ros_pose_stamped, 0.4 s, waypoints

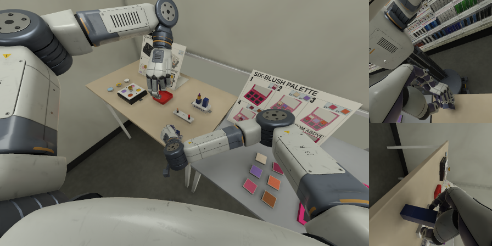R 450 106 68, 69 -29 -66, 39 92 0, 25, tips 14 19 124, 15 75 125, 6 43 70, -10 41 61, -22 40 56. L 484 164 302, 0 0 -100, 100 -3 0, 30, tips 15 -25 124, 24 -69 125, 7 -69 125, -10 -40 66, -21 -39 60. Base. Head 9 52. Camera 124 12 593, 61 9 -79, 15 -99 0
right_pose: {position: {x: 0.4497, y: 0.1061, z: 0.0682}, orientation: {x: 0.183, y: 0.892, z: -0.081, w: 0.404}}
right_gripper: {position: 0.0255}
right_thumb: {thumb_x: 0.0137, thumb_y: 0.0187, thumb_z: 0.1243}
right_index: {index_x: 0.0149, index_y: 0.0751, index_z: 0.1252}
right_middle: {middle_x: 0.0064, middle_y: 0.0433, middle_z: 0.0700}
right_ring: {ring_x: -0.0100, ring_y: 0.0413, ring_z: 0.0612}
right_little: {little_x: -0.0216, little_y: 0.0397, little_z: 0.0555}
left_pose: {position: {x: 0.4842, y: 0.1643, z: 0.3024}, orientation: {x: -0.717, y: -0.697, z: 0.001, w: 0.001}}
left_gripper: {position: 0.0296}
left_thumb: {thumb_x: 0.0150, thumb_y: -0.0247, thumb_z: 0.1241}
left_index: {index_x: 0.0239, index_y: -0.0693, index_z: 0.1248}
left_middle: {middle_x: 0.0067, middle_y: -0.0692, middle_z: 0.1249}
left_ring: {ring_x: -0.0100, ring_y: -0.0402, ring_z: 0.0660}
left_little: {little_x: -0.0211, little_y: -0.0391, little_z: 0.0600}
base: {forward: 0.0000, left: 0.0000, turn_left: 0.000}
head: {pan: 0.154, tilt: 0.908}

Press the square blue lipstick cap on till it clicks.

right_pose: {position: {x: 0.4240, y: 0.1174, z: 0.0967}, orientation: {x: 0.183, y: 0.892, z: -0.081, w: 0.404}}
right_gripper: {position: 0.0275}
right_thumb: {thumb_x: 0.0145, thumb_y: 0.0179, thumb_z: 0.1244}
right_index: {index_x: 0.0149, index_y: 0.0760, index_z: 0.1248}
right_middle: {middle_x: 0.0064, middle_y: 0.0435, middle_z: 0.0732}
right_ring: {ring_x: -0.0100, ring_y: 0.0414, ring_z: 0.0640}
right_little: {little_x: -0.0216, little_y: 0.0399, little_z: 0.0578}
left_pose: {position: {x: 0.4841, y: 0.1642, z: 0.3023}, orientation: {x: -0.718, y: -0.696, z: 0.000, w: 0.001}}
left_gripper: {position: 0.0298}
left_thumb: {thumb_x: 0.0152, thumb_y: -0.0247, thumb_z: 0.1241}
left_index: {index_x: 0.0238, index_y: -0.0694, index_z: 0.1248}
left_ring: {ring_x: -0.0100, ring_y: -0.0401, ring_z: 0.0658}
left_little: {little_x: -0.0211, little_y: -0.0391, little_z: 0.0593}
base: {forward: -0.0001, left: -0.0001, turn_left: 0.000}
